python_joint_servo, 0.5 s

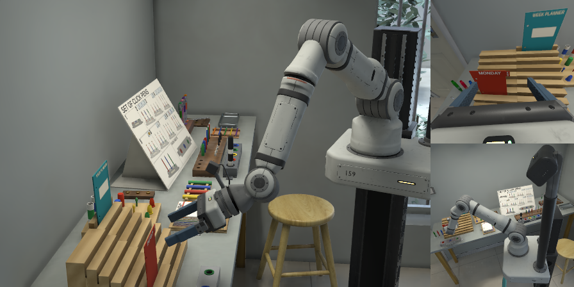R joints 13 54 92 69 -46 -33, 721 -308 937, 43 -79 -45, -88 -47 -2, 110. Torso joints 554. Base. Camera 1723 303 1531, -85 -43 -32, -45 89 0
arm.servo_j([0.231, 0.950, 1.614, 1.206, -0.796, -0.584])
arm.gripper.move(0.110)
torso.move(0.554)
base.move(0.000, 0.000, 0.000)

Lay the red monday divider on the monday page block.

arm.servo_j([0.141, 1.112, 1.358, 1.359, -1.051, -0.682])
